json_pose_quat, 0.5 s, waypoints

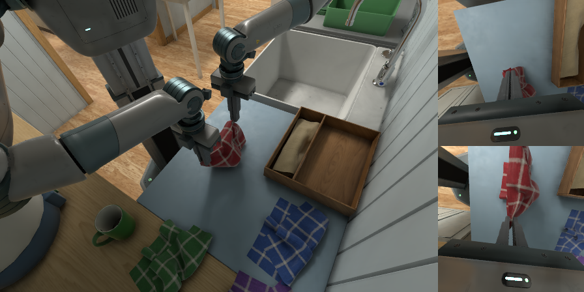R 440 37 104, -2 3 -100, 92 38 0, 9. L 360 211 111, 0 0 -100, 92 39 0, 2. Base. Camera 802 -78 669, -54 25 -81, 55 83 -11
{"right": {"position": [0.440, 0.037, 0.104], "rotation": [0.017, -0.555, -0.831, -0.010], "gripper": 0.009}, "left": {"position": [0.360, 0.211, 0.111], "rotation": [0.002, 0.554, 0.832, -0.001], "gripper": 0.002}, "base": [0.000, 0.000, 0.000]}

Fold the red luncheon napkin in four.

{"right": {"position": [0.419, 0.027, 0.177], "rotation": [0.003, -0.555, -0.832, 0.002], "gripper": 0.006}, "left": {"position": [0.349, 0.214, 0.159], "rotation": [-0.004, 0.554, 0.833, -0.001], "gripper": 0.005}}
